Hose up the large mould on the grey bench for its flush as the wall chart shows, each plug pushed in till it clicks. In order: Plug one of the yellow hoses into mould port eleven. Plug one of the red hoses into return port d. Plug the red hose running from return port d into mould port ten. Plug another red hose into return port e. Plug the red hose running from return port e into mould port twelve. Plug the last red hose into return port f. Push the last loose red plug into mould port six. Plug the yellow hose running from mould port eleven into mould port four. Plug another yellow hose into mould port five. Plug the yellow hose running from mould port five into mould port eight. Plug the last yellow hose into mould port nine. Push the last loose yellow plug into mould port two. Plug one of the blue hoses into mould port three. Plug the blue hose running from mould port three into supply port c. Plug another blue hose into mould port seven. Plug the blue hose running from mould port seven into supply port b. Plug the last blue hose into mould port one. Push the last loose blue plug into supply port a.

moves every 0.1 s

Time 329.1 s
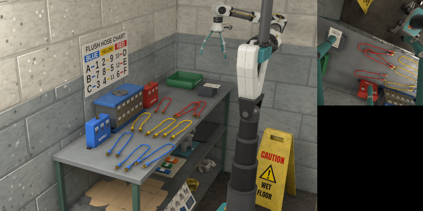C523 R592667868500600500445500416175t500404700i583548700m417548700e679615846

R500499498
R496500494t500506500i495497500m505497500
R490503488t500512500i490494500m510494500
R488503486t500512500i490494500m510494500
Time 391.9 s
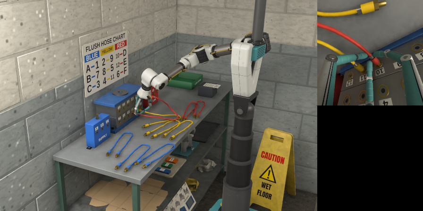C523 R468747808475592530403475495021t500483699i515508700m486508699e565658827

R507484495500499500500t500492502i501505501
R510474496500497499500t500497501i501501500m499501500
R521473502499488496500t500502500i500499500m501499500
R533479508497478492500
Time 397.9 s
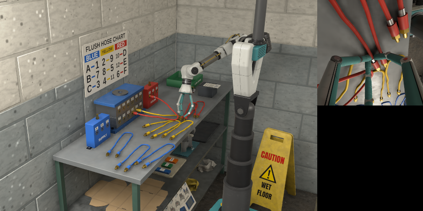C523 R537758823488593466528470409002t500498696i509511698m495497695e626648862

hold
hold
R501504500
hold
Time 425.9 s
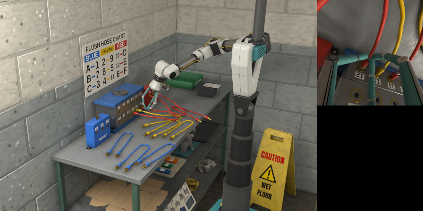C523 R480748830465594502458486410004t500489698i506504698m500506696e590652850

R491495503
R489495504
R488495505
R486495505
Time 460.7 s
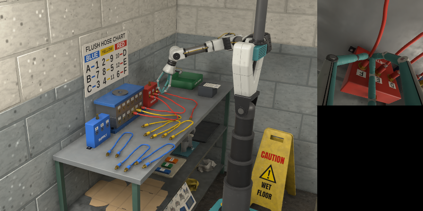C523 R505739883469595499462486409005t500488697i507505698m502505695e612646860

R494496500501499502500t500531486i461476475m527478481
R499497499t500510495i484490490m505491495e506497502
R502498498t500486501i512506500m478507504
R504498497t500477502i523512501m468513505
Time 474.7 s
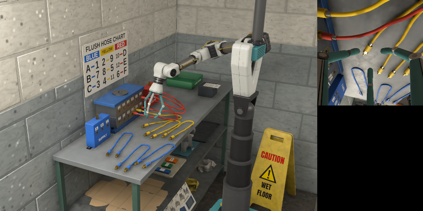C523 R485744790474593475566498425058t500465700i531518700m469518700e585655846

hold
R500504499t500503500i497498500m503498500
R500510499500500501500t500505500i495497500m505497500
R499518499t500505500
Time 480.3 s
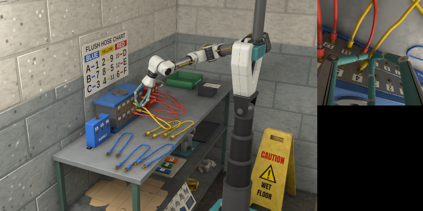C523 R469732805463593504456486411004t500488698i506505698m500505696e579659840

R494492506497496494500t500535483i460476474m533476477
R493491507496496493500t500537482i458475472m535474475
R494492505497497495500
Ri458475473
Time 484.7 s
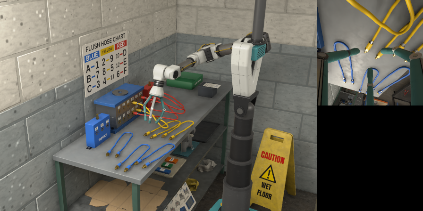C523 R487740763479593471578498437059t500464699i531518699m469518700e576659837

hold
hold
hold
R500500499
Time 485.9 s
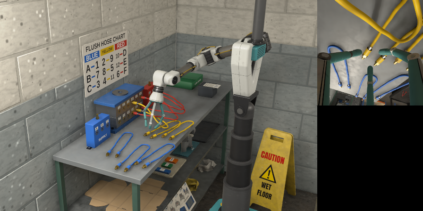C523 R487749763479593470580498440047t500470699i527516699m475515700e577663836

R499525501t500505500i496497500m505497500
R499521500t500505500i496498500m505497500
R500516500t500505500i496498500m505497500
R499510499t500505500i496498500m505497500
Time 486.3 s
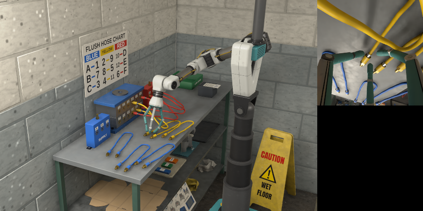C523 R487757764479593470580498440032t500478699i521512699m482511700e577667834

R499507499t500505500i496498500m505497500
R500505499t500505500i496498500m505497499
R500506499t500505500i497498501m505497500
Rt500505500i498498501m505497500
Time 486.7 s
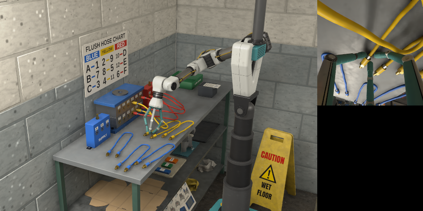C523 R487758764479593470580499440020t500483699i514510698m487508699e577668833

R500505499t500505500i499498501m500499500
Rt500499500i499498501m499500499
Ri499498501m499499499
Ri500498502
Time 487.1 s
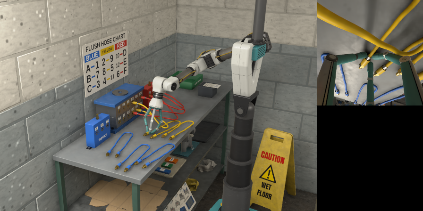C523 R486758764479593470580499440015t500485699i508507698m486509699e577668833

Ri500498502m500499500
Ri500498502
Rt500501500i503499501m501499500
Rt500515495i487490494m519489493
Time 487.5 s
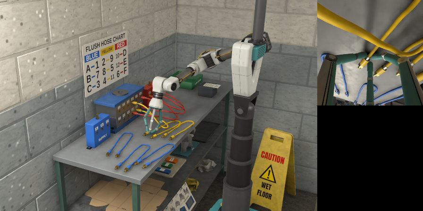C523 R486758764479593470580499440014t500484699i506506698m486508699e577668833

Rt500529488i470480483m536479482
R501502498t500539481i458474471m545473471
Ri459474472m537476475
hold
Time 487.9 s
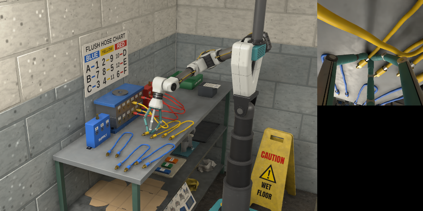C523 R486759764479593470580499440003t500488698i504505697m497504696e577668833

hold
Rm536477476
R501494498500501500500
R501483498500503499500
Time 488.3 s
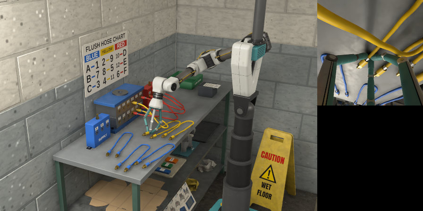C523 R486758764479593470579499439003t500488698i504505697m497504696e577668833

R501467498500505499500t500534485i463476476m533478479
R501452498500508499500t500526489i471481483m524483486
R501442499500510498500t500526490i472481484m524484487e498473513
R501436500500511498500e497470513
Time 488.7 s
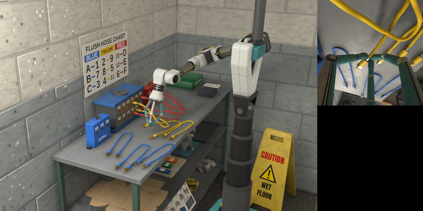C523 R486746764478593472575498434003t500487698i504505697m497504696e577663836

R500436506500515497500e499469514
R499439516500522497500e503471515
R499449530500530496500t500530487i467478480m528481483
R498463542500535496500t500533485i463476476m532478479
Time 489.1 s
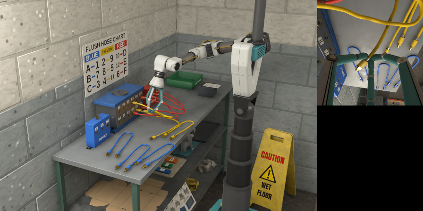C523 R486726771474594478554495416003t500487698i504505698m497505696e577654841

R497478550499538497500t500537483i459474472m536476476
R497489554499540498500
R496495556498541499500
R497497557498541500500
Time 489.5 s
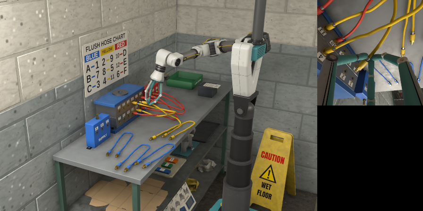C523 R484722789469594489513493401003t500488698i504505698m497505696e584652846

R496499557498541501500
R496501557497541503500
R496508550497537504500
R497518540497531504500
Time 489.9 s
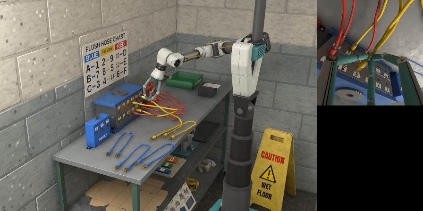C523 R483723808464593500470489405003t500488698i504505698m498505696e590655849

R494522528498522503500
R490521519499513502500
R489514510
hold
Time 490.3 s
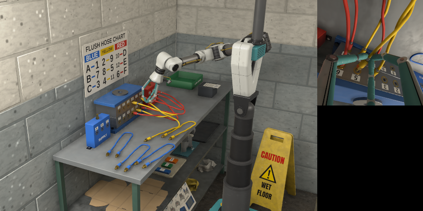C523 R480730814463593504456486411003t500488698i504505698m498505696e592660848

R496502501501501501500
hold
R500499499
R501499498500500500500
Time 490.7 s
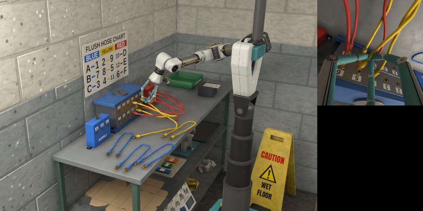C523 R479730815462592505456487411003t500488698i504505698m498505696e591660847

hold
hold
R497500498
R494502498
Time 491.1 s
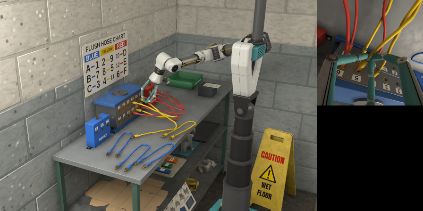C523 R479730815462592505456486411003t500488698i504505698m498505696e591660847

R491504497
R491505497
R492504498
R493503499
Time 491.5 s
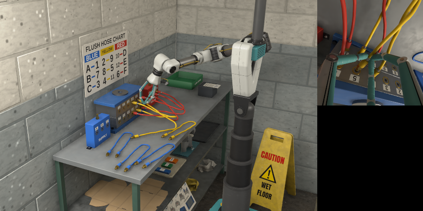C523 R476732814462592505456486411003t500488698i504505698m498505696e589661846

R494502500
R495502500
R495501500
R495500501e497496500
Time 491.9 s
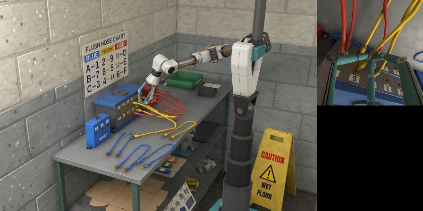C523 R475733815462592505456487411003t500488698i504505698m498505696e587661845

R496498502499498498500
R497496504499495496500
R497494505498494495500
R497494506498493495500
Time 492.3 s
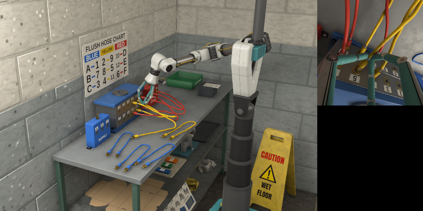C523 R475733815466594501459487410003t500488698i504505698m498505696e586659845

R496493507497493495500
R496492508497492494500
R496492508497492494500t500536483
R496492507498492495500
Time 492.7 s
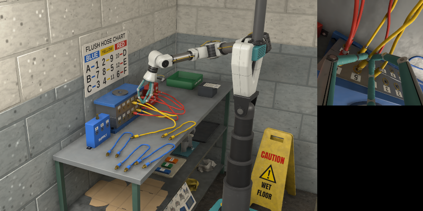C523 R475731817473596495466486407003t500488698i504505698m498505696e583656844

hold
R497496503499497498500
hold
R498497501
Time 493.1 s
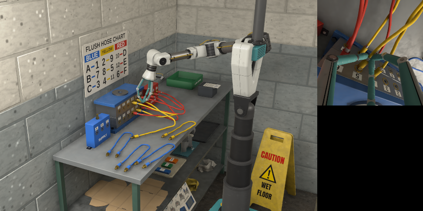C523 R475730818475597493469485406003t500488698i504505698m498505696e582654844

hold
hold
hold
R498498501
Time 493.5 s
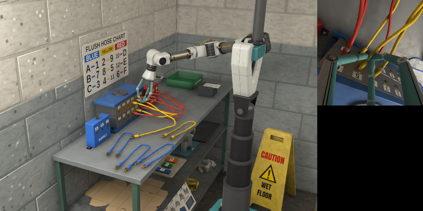C523 R475730818475597493469485406003t500488698i504505698m498505696e582654844

R497498502
R495498503
R492497503
R490497504
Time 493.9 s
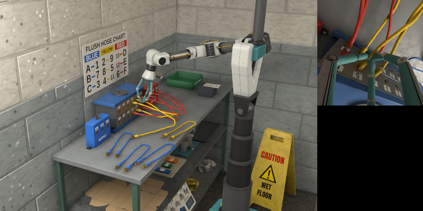C523 R474730818476597493469485406004t500488698i505505698m498505696e581654843

R489496505
R487496506
R486495507
hold
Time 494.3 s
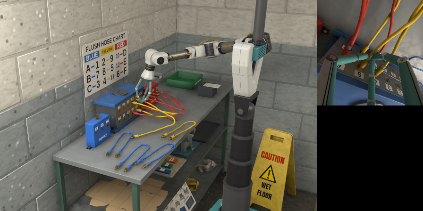C523 R473730818476597492469485406004t500488698i505506698m499505695e579654842

hold
hold
hold
hold
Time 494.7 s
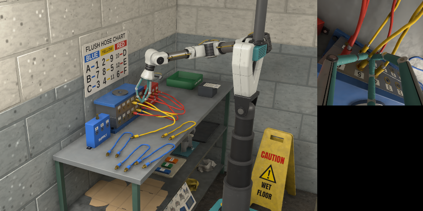C523 R473730819477597492469485406004t500488698i505506698m499506695e579654842

R495497502t500531486i463476476m529478481
R500498499t500510495i486489491m507491494
R502499498t500486501i514506500m480506503
R504499497t500477502i525512502m470512504
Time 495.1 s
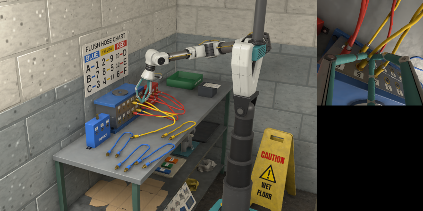C523 R473730818475597493469485406013t500482697i509507697m494507695e580654843

R505498497t500475502i529514502m470513505
R507496496t500486501i519510501m481509502
R507486496t500497500i505503500m486506501
R507477492500498500500t500502500i498499500m489503501
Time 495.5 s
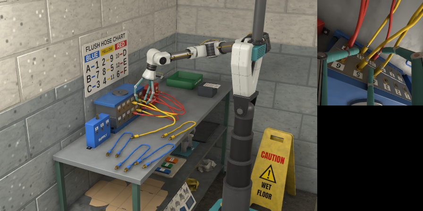C523 R475729818475597493469485406061t500463699i533519699m469519699e582654844

R505474477501492501500
R502477458501485502500e493490498
R500484438502478503500m503499500e486493492
R497491424503473504500m505498499
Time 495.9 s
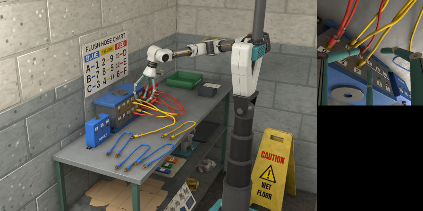C523 R475722804474596490486486402062t500464699i531518699m465519700e581651844

R497496415503470505500m506498499
R497498412503469505500m503499500
R496499411503469506500
R496501412504469506500
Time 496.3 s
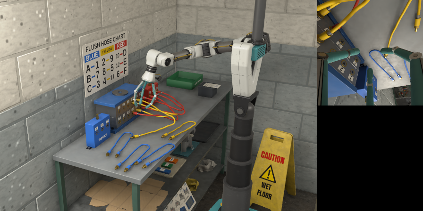C523 R473721780473595485516490402059t500464699i531518699m469518700e572652837

R497511417504470507500
R497522426503472507500
R499538446502478506500e487520475
R499549467502484504500e496523482
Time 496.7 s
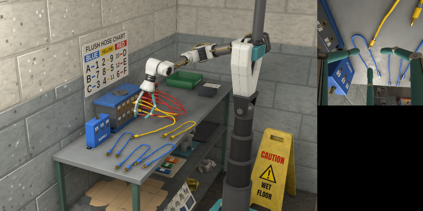C523 R472727756472594481546496411059t500464699i531518699m469518700e564656827

R500550485501490503500e501523488
R501544494501493502500
R501528497
hold
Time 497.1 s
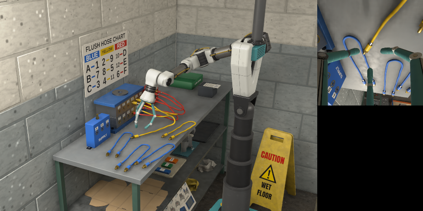C523 R472742752472594479555498416059t500464699i531518699m469518700e564663823

hold
hold
hold
hold
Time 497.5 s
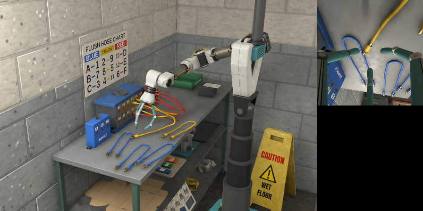C523 R472743752471593479555498417059t500464699i531518699m469518700e565663823

R500505499500501501500t500505500i496498500m505497500
R500511499499501501500
R500519500499501502500i496498500
R500524501t500505500i496498500m505497500
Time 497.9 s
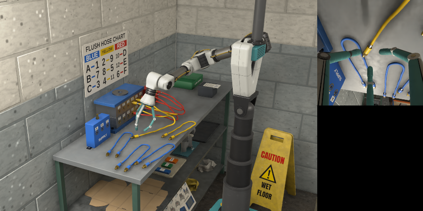C523 R471747752470593478554498416049t500469699i527516699m474515700e565665823

R500527501i496498500m505497500
R499526500500501501500t500505500i496498500m505497500
R499521500t500504500i496498500m505497500
R500517499t500504500i496498500m505497500
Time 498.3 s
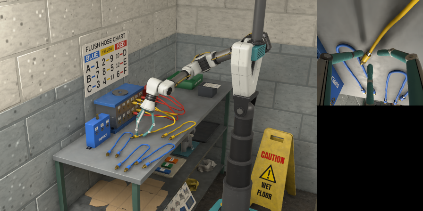C523 R471755753469593478554498416036t500475699i522513699m480511700e567670821

R500511500t500504500i496498500m505497500
R500508500t500504500i496498500m505497500
R500506500t500504500i497498501m505497500
R500506500t500504500i498498501m505497500
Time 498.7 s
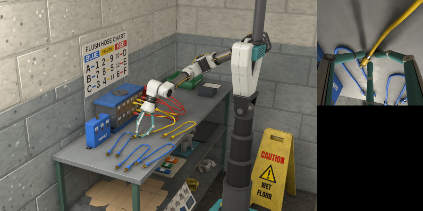C523 R471758753469592478554498416022t500480699i514510698m486508700e567671820

R500506500t500504500i499498501m505497500
R500506500t500504501i500498502m505497500
Rt500501500i500498502m501500500
Rt500499500i501498502
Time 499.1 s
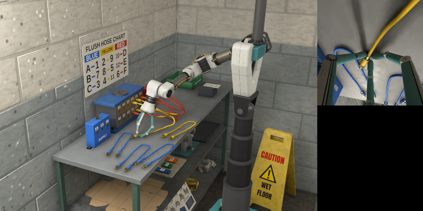C523 R471758753468592478554498416015t500483700i509508698m490507700e567672820

Ri500497502
Ri500498502
Ri500498502
Ri499497501
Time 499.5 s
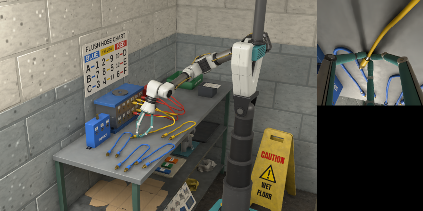C523 R471758753468592478554499416012t500483699i505505698m489507700e567672820

Ri499497501
Ri499497501
Rt500507498i494495497m510493496
Rt500522492i477485487m528483486
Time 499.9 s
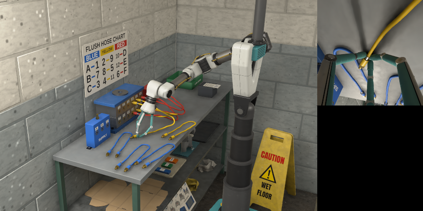C523 R471759753468592479554499416008t500484699i503504698m492506699e567672820

Rt500535484i462476474m542475474
Rt500538482i459474470m544473471
Rm540474473
R502500498
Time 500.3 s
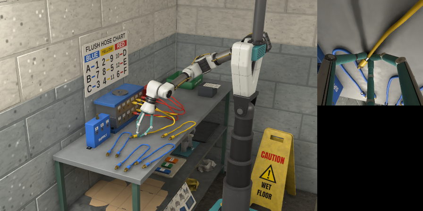C523 R470759753468592479554499416003t500485698i502503698m497504697e567672820

R502490498500502499500
R501479500499506499500
R499468506499514498500t500533485i462476474m536477477
R497464514498523497500t500526490i470481482m528482484
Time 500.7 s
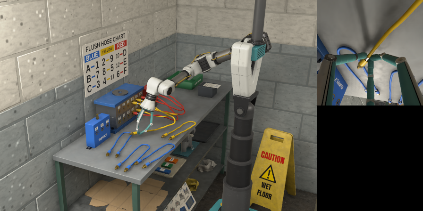C523 R471753755468593481546497411003t500485698i502503698m496504697e567670821

R495469522497531496500i471482482
R494477528497536497500t500526490
R494485531497539498500e505502505
R493489533496540499500m528483484
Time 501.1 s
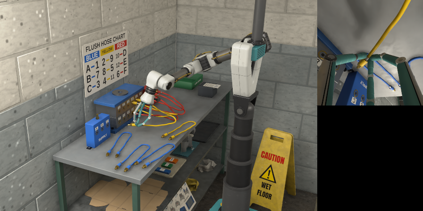C523 R468746764465593490508493401003t500485698i502503698m496504697e568670823

R493492533496540500500
R493495532496539501500
R494501528496535501500
R494507523497529502500
